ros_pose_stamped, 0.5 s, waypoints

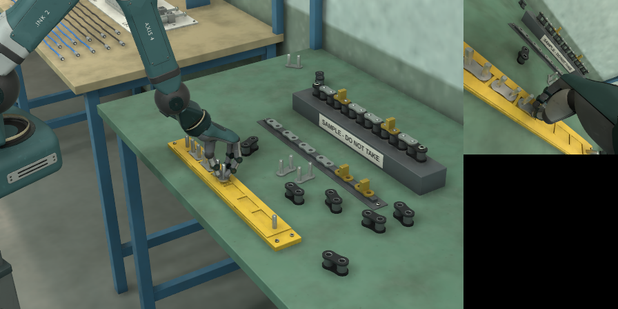R 471 -209 40, -7 -5 -100, 92 -38 -5, 1, tips 14 37 124, 21 54 125, 3 53 126. Base. Camera -564 -1304 950, 60 62 -50, 70 -72 -5
pose: {position: {x: 0.4709, y: -0.2094, z: 0.0396}, orientation: {x: 0.830, y: 0.557, z: -0.043, w: 0.001}}
gripper: {position: 0.0010}
thumb: {thumb_x: 0.0144, thumb_y: 0.0371, thumb_z: 0.1244}
index: {index_x: 0.0214, index_y: 0.0535, index_z: 0.1252}
middle: {middle_x: 0.0033, middle_y: 0.0527, middle_z: 0.1260}
base: {forward: 0.0000, left: 0.0000, turn_left: 0.000}

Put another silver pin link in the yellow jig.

pose: {position: {x: 0.4703, y: -0.2105, z: 0.0347}, orientation: {x: 0.826, y: 0.560, z: -0.025, w: 0.051}}
gripper: {position: 0.0000}
thumb: {thumb_x: 0.0148, thumb_y: 0.0410, thumb_z: 0.1234}
index: {index_x: 0.0213, index_y: 0.0508, index_z: 0.1242}
middle: {middle_x: 0.0044, middle_y: 0.0501, middle_z: 0.1257}
base: {forward: -0.0004, left: 0.0000, turn_left: 0.000}
